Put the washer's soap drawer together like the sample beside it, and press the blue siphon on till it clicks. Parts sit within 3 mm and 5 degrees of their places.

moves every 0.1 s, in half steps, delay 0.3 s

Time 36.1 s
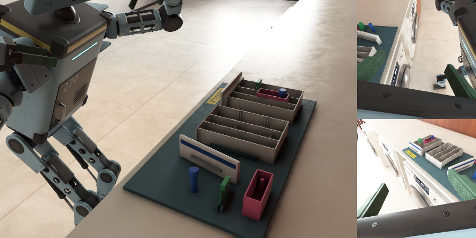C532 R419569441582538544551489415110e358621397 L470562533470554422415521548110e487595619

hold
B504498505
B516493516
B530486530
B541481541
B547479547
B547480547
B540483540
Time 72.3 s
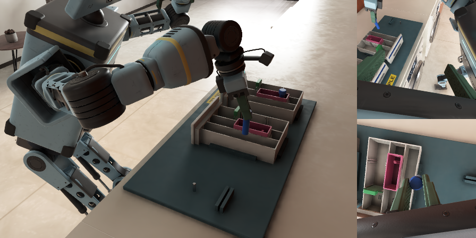C532 R544608432534594496489500401022e462570397 L495561534486554417407521529110e494594622

R520510516
R507508507
hold
R500500500
hold
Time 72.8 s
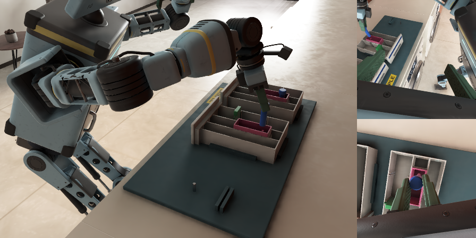C532 R555611441534594496489500401022e470570405 L495562534486554417407521529110e494594622

hold
R501508498
R501516498499500502500
R501518498
R501514498
R500512500
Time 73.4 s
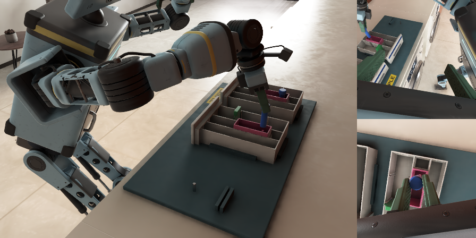C532 R555612440534594496489500401022e470571405 L495562534486554417407521529110e494595622

R500512500
R500514500
R500514500
hold
hold
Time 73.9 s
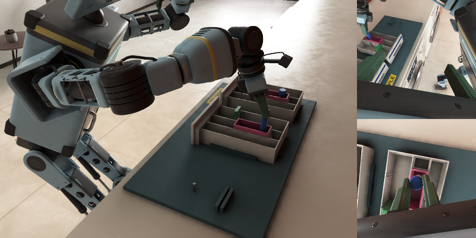C532 R555616440534594496489499401022e470572404 L495562534486554417407521529110e494595622

hold
R500514500
R500530500
R500536500
R501530498
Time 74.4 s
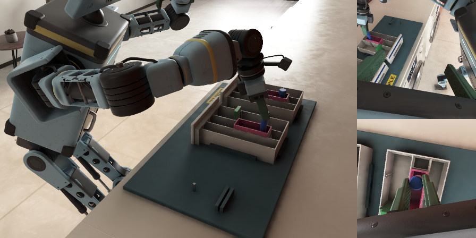C532 R555618440534594496489499401022e470573404 L495562534486554417407521529110e494594622

R500528500
R500526500
R500524500
R500532500
R501536498
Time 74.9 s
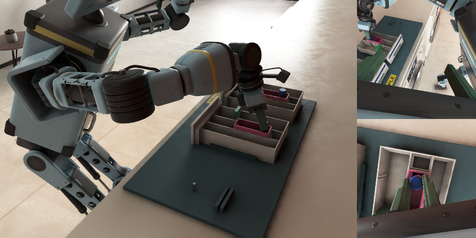C532 R555625440534594496489499401022e470576403 L495561534486554417407521529110e494594622

R501540498
hold
hold
R501528498
R501516498
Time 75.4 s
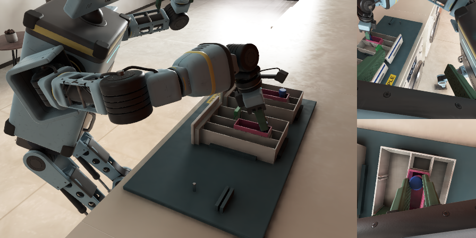C532 R555626441536593496489500401022e470577402 L494562534487554417407521529110e494595622

R498506499e501490506
R498498499e501488506
R500490500
R500486500
R500490500
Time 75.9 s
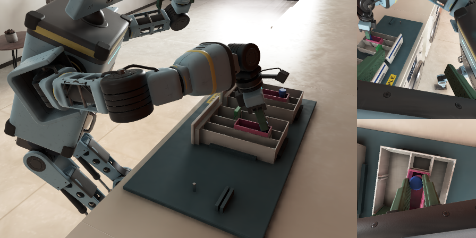C532 R555625440534594496489499401022e470576403 L495562534486554417407521529110e494595622

hold
hold
hold
R500508500
R498514499499500497500
R498512499
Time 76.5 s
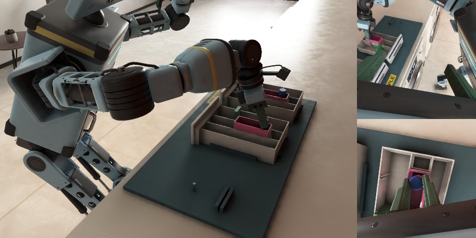C532 R555624440534594496489499401022e470575403 L495561534486554417407521529110e494595622

hold
hold
R500500500500500500540
R500500500500500500540
R500502500500500500540
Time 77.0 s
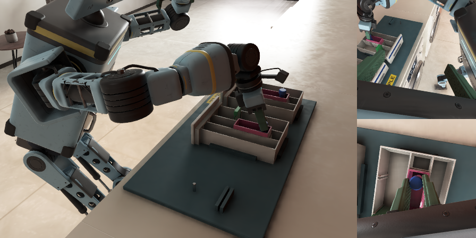C532 R555625440535594496489499401022e470576402 L495561534486554417407521529110e494595622

R499502502499500502526
hold
hold
R500496500
R493476500
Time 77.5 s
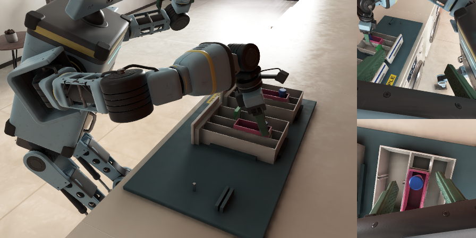C532 R555626440534594495489499401070e470576403 L495562534486554417407521529110e494595622

R481454499
R466432489
R454420476
R444424457
R440438442
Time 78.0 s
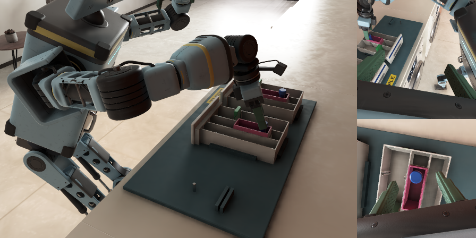C532 R551616440534594495489499401070e467572401 L495562534486554417407521529110e494595622

R444450437
R451460440e447496464
R460470449e456496472
R468478461
R479488474
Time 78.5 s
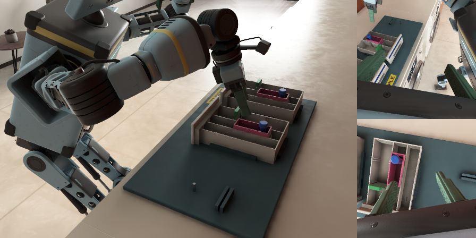C532 R535598424535594496489499401070e452569390 L495561534486554417407521529110e494595622

R489490485
R495494494500500500500
hold
hold
R501502498
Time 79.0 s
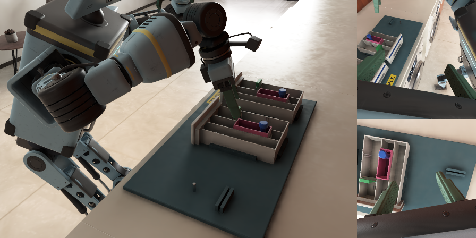C532 R530595419534594496489499401070e447569387 L495562534486554417407521529110e494595622

hold
hold
hold
hold
hold
hold
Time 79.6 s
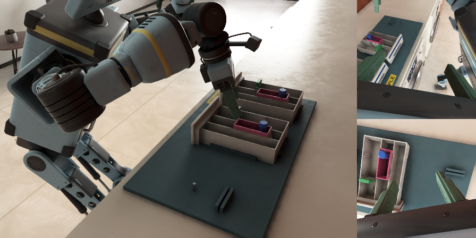C532 R530596418534594496489499401070e447569387 L495562534486554417407521529110e494595622

hold
hold
hold
hold
hold
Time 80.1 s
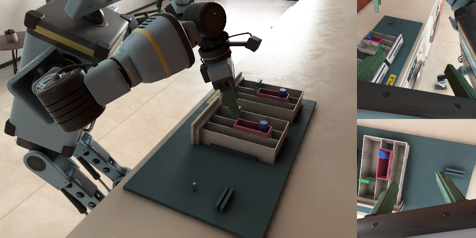C532 R530596418534594496489499401070e447569387 L495562534486554417407521529110e494595622

done
